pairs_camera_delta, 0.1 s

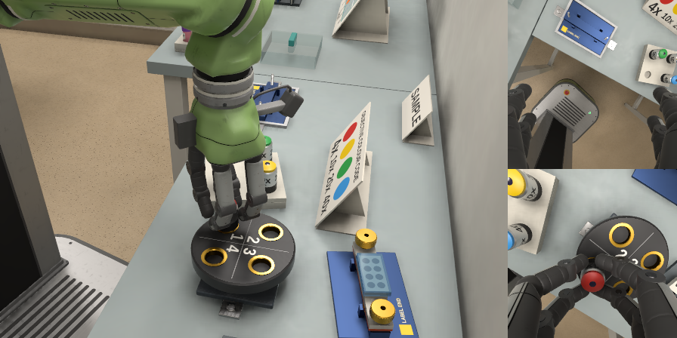R -33 46 619, -2 81 59, 47 53 -71, 6, tips 19 -11 146, 18 11 147, -18 11 147, -18 -11 147. L -113 -285 817, 17 85 50, 25 45 -86, 126, tips 18 74 147, 18 -74 147, -18 -74 147, -18 74 147. Camera 481, 2 -80 -60

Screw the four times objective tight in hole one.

R: position x=+0 y=+0 z=+0 grip=-6 thumb thumb_x=+0 thumb_y=+4 thumb_z=+1 index index_x=+0 index_y=-3 index_z=+0 middle middle_x=+0 middle_y=-5 middle_z=+0 ring ring_x=+0 ring_y=+5 ring_z=+0 | L: position x=+0 y=+0 z=+0 rotation rx=+0.0 ry=+0.0 rz=+0.0
